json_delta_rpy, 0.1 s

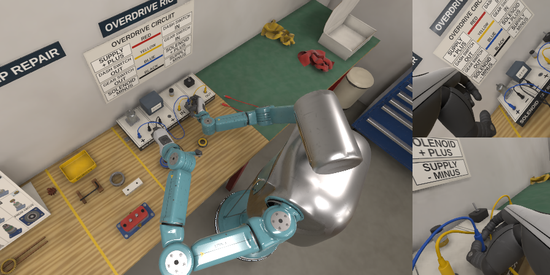R 652 -189 51, 88 1 -47, 9 -98 15, 0, tips 24 37 106, 19 58 107, 7 45 63. L 548 168 267, 38 -5 -93, -83 42 -36, 13, tips 17 -27 106, 17 -66 108, 7 -44 74. Base. Camera 217 484 1141, 19 -44 -88, -85 -52 8

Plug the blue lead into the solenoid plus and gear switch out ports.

{"right": {"position": {"x": 0.0, "y": 0.2, "z": 3.5}, "rotation": {"roll": -0.2, "pitch": -0.5, "yaw": 0.1}}}
